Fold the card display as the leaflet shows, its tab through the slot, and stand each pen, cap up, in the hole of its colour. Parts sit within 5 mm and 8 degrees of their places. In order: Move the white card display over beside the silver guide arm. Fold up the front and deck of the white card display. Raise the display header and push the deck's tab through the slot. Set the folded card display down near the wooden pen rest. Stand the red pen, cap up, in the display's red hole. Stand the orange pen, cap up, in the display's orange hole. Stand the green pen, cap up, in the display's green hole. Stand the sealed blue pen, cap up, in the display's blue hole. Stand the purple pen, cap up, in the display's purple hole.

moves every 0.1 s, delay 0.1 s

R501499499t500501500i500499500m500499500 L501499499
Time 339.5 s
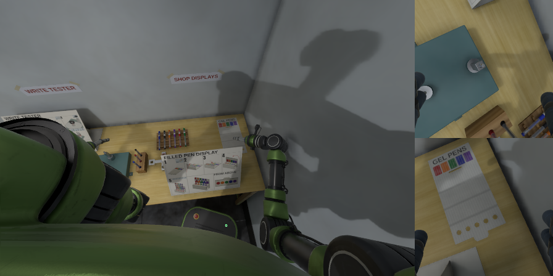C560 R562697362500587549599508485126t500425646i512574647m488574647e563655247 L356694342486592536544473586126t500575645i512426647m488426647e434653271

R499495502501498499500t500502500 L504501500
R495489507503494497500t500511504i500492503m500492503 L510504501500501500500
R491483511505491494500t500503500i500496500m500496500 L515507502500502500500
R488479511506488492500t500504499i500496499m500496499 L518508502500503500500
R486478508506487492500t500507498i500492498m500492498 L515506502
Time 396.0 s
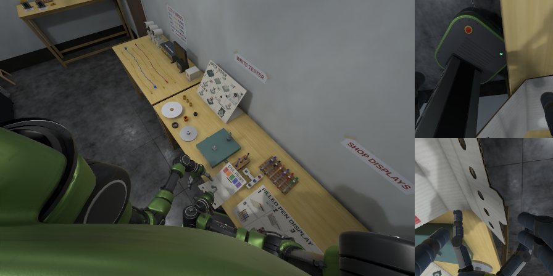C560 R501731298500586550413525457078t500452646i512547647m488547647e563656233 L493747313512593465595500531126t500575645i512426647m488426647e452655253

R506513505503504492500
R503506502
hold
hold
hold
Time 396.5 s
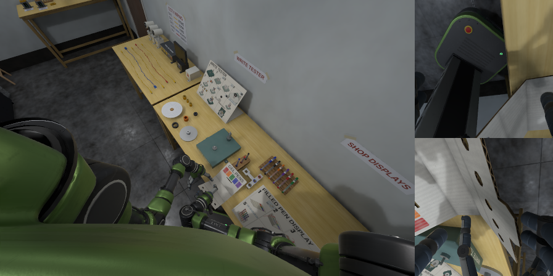C560 R503735300510584553414534462084t500449646i512550647m488550647e555655236 L493747313512593464595500531126t500575645i512426647m488426647e452655253

R505495501500501500500t500496500i500504500m500504500 L500508499
R509490503t500495500i500505500m500505500 L499516498
R514485508499502500500t500495500i500506500m500506500 L495521496
R516481512498502499500t500495499i500505499m500505499 L492520494
R520479518497502498500t500495499i500505499m500505499 L492513495
R522479523496502497500t500495500i500505500m500505500
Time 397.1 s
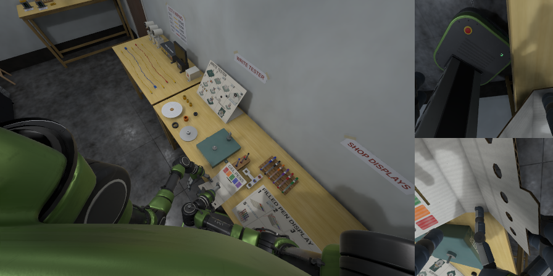C560 R508730303512585552413534463097t500443646i512556647m488557647e559656235 L491752313514593465595498530126t500579643i512426647m488426647e452655255

R524480527494502496500t500496500i500504500m500504500 Lt500493503
R526483530492502495500t500497500i500503500m500503500 Lt500491505
R529489533490501494500t500496500i500504500m500504500 Lt500489505
R530495533489501493500t500496500i500504500m500505500 Lt500488506
R525503527489501493500t500495500i500505500m500506500 Lt500487506
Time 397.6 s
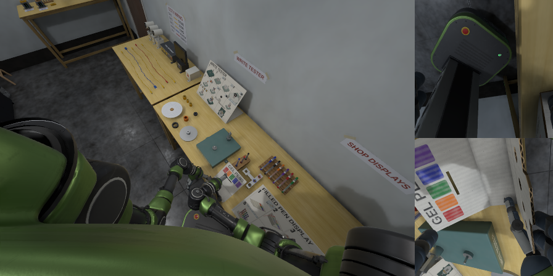C560 R517723314517589543415535462108t500437645i512562647m488563646e560656235 L491753313515593466595495530126t500582642i512426647m488426647e452655255

R517509518490500493500t500496500i500504500m500504500 Lt500486506
R511511512492500495500t500496500i500504500m500504500 Lt500485506
R509510509493500497500m500502501 Lt500484506
R507507506i500500501m500500501 Lt500483506
Rm500497501 Lt500483507
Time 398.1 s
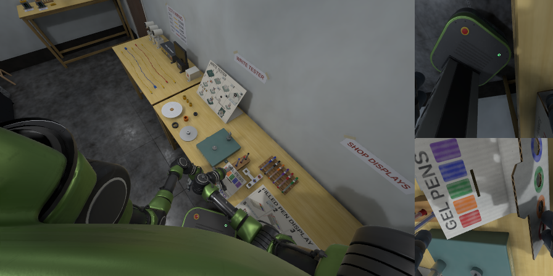C560 R525726322524593529417535456126t500430645i512572645m488575645e555655240 L491753313516593466595495530126t500580643i512426647m488426647e452655256

Ri500496502m500495502 Lt500482507
Rm500494502 Lt500481507
Ri500495502m500494502 Lt500480507
Ri500494502m500493502
Rm500493502 Lt500479507
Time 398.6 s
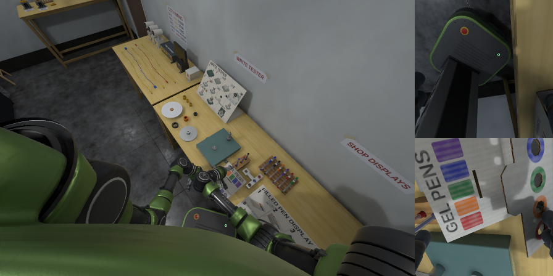C560 R525727322524593528417535456126t500430645i512572646m488573646e555655240 L491753313516593466595495530126t500579644i512426647m488426647e452655256

Ri500494501m500493502
Rm500493502 Lt500478508
Ri500495501m500493502 Lt500478508
Rm500493502 Lt500477508
Ri500495502
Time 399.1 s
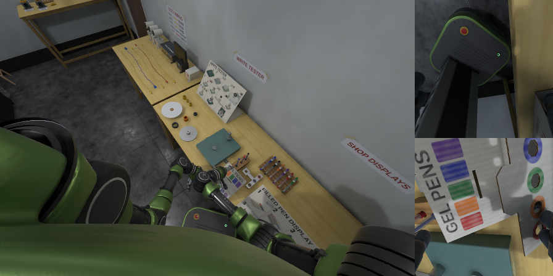C560 R525727322524593528417535456123t500430645i512570646m488571646e555655240 L491753313516593466595495530126t500578644i512426647m488426647e452655256

Rm500493502 Lt500476507
Lt500477507
R500501500
hold
R500501500500500499500t500498500i500500501m500497501
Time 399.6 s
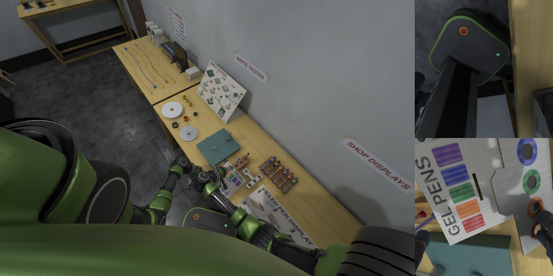C560 R525727322524593528417535456121t500430645i512568647m488568647e555655240 L491752313517593466595494530126t500575645i512426647m488426647e452655256

R501502503496498498500t500497500i500502500m500499501
R503503507492496497500
R506506508490495498500t500497500i500504500m500502501
R510509506490497500500m500502501
R514511499492498502500i500502500
